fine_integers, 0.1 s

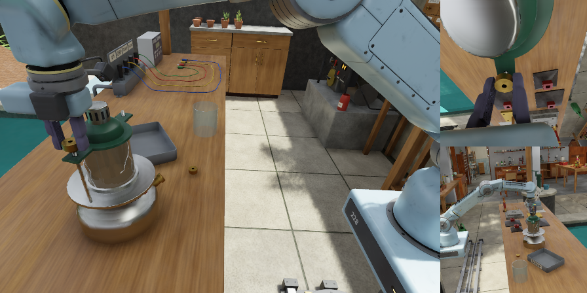R 721 20 243, 1 0 -100, -100 1 -1, 25. Base. Camera 504 343 460, -1 -84 -55, -100 -2 5
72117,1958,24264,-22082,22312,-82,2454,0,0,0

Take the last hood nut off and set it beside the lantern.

71591,2171,26400,-20777,23109,-392,1492,1,-12,0
